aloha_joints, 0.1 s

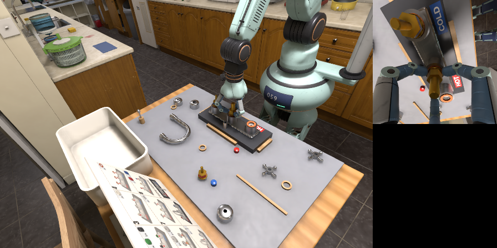R joints 1 21 123 1 30 -132, 401 -9 952, 1 0 -100, -64 77 0, 31, tips 0 -24 133, 21 12 133, -20 11 132. Torso joints 314. Base. Camera 896 406 1472, -41 -63 -66, -77 62 -12
[0.025, 0.375, 2.148, 0.013, 0.527, -2.298, 0.22, 0.000, -0.024, 0.133, 0.021, 0.012, 0.133, -0.020, 0.011, 0.132, 0.314, 0.000, 0.000, 0.000]

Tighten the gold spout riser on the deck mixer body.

[0.025, 0.375, 2.148, 0.013, 0.527, -2.296, 0.15, 0.000, -0.019, 0.133, 0.017, 0.009, 0.133, -0.016, 0.009, 0.132, 0.314, 0.000, 0.000, 0.000]
